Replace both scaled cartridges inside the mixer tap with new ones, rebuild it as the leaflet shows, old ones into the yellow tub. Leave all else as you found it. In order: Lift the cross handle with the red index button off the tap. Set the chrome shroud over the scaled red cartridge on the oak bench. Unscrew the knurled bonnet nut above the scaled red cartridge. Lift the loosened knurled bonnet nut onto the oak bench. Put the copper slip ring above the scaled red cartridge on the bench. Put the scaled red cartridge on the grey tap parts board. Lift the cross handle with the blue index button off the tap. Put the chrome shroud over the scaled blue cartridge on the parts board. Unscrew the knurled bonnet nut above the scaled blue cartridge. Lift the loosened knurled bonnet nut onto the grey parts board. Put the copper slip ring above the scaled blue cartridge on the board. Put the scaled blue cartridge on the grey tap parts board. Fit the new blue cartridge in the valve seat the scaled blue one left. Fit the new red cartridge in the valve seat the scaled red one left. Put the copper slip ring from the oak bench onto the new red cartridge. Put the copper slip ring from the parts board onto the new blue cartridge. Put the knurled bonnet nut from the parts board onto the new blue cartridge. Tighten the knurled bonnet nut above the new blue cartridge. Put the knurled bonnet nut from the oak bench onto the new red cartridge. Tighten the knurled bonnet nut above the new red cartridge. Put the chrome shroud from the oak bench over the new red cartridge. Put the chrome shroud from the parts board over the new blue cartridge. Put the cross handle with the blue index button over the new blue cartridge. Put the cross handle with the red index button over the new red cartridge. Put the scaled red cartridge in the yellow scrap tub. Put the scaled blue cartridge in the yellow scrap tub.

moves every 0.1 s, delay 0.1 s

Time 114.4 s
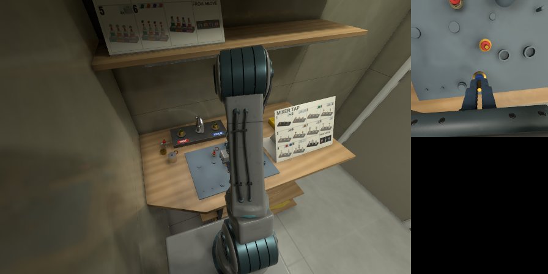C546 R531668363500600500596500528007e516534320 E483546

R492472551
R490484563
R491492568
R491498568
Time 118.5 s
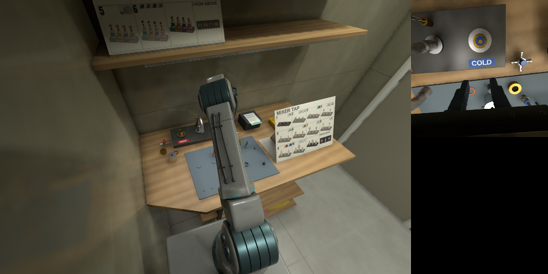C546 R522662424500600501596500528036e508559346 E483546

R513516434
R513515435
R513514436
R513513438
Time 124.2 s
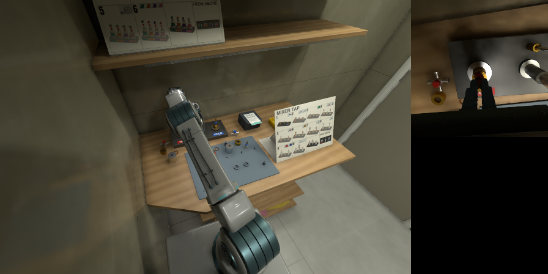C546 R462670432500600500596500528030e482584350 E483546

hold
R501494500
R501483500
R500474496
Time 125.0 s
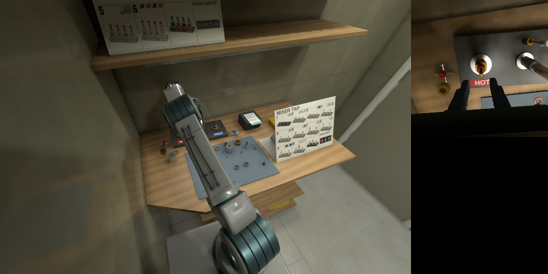C546 R461661425500600500596500528040e481571343 E483546

R487531447
R490541455e483492481
R494542467e485502490
R497536480
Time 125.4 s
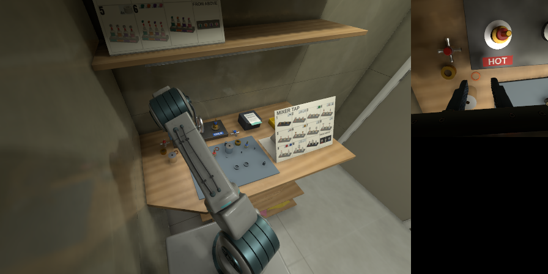C546 R456673406500600500596500528040e474566335 E483546

R499527490
R500517497
R500508499
hold
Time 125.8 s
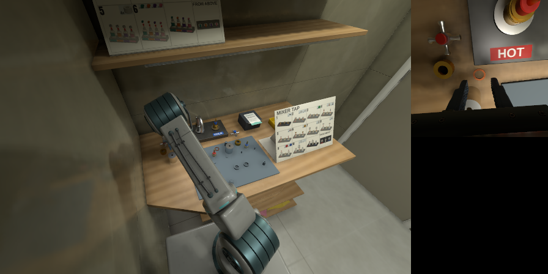C546 R456683402500600499596500528040e473569336 E483546

hold
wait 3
R500499501
hold
hold
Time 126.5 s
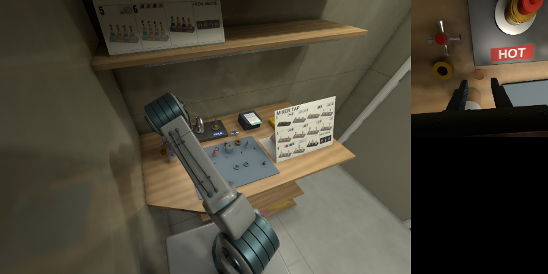C546 R455683403500600500596500528040e473569336 E483546

hold
R500512499
R500523499
R500527499
R500521500
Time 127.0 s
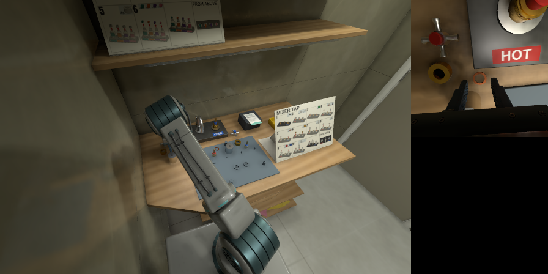C546 R455690402500600499596500529040e472573338 E483546

R501511500
R500504500501501500497
hold
R500500500500500500497
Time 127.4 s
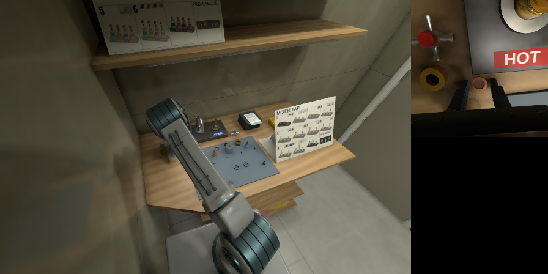C546 R455693402500600500596500528037e471575339 E483546

hold
R501500500500500500497
hold
R500500500500500500497
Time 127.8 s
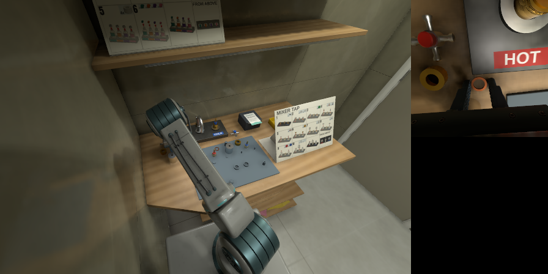C546 R456693402500600500596500528031e472575339 E483546

hold
R500500500500500500497
hold
R500498500500500500497
R500488500
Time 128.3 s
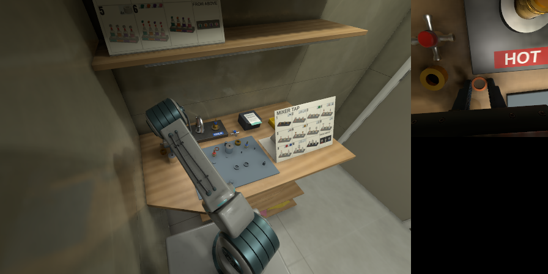C546 R455693402500600500596500528027e472575339 E483546

R500476500
R500466500
R501463502
R503463511
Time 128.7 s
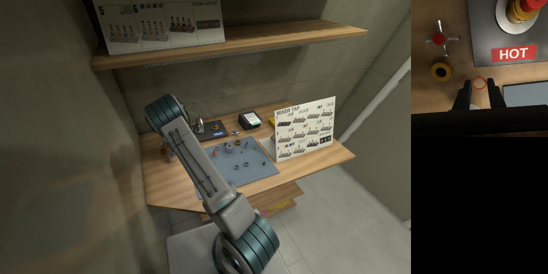C546 R456681403500600500596500528027e473568336 E483546

R505463522
R508461534
R511460543
R512466549
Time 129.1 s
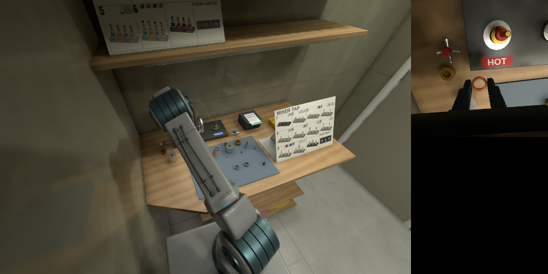C546 R458665415500600500596500528027e478567339 E483546

R512477550
R508493540
R504504527
R501506512
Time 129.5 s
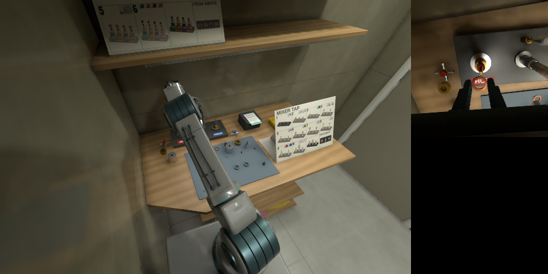C546 R462660430501600499596500528027e483579348 E483546

hold
R500500500
hold
hold
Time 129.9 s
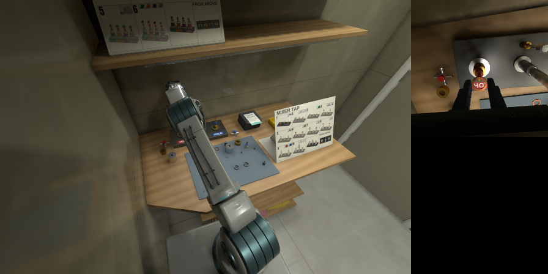C546 R462661432500600500596500528027e483580349 E483546

hold
R500510500
R500520500
R500526500
R500522500e496511502
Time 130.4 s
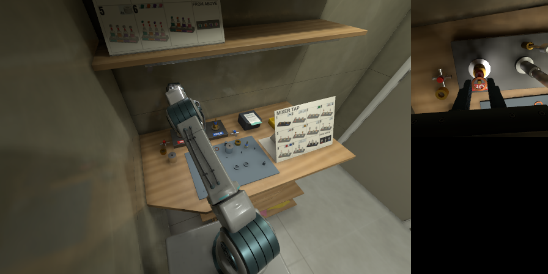C546 R462666432500600500596500528027e483583350 E483546

R500517500e496509501
R500513500e497507501
R500511500
R500510500
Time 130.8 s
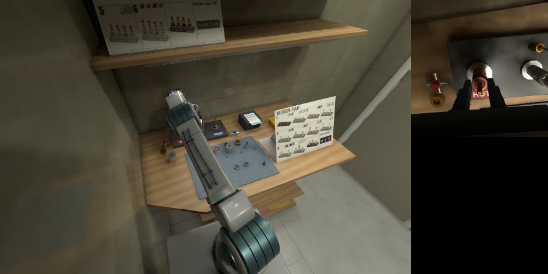C546 R462673432500600500596500528027e482586351 E483546

R500506500
hold
hold
hold
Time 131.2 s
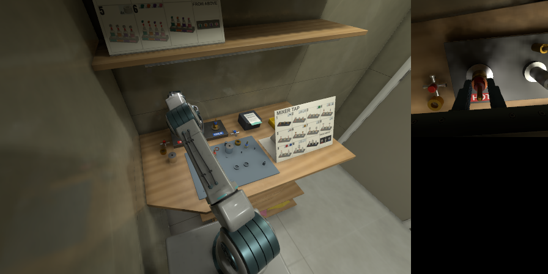C546 R462675432500600500596500528027e482587351 E483546

R500501500500500500513
hold
hold
hold
R500498500
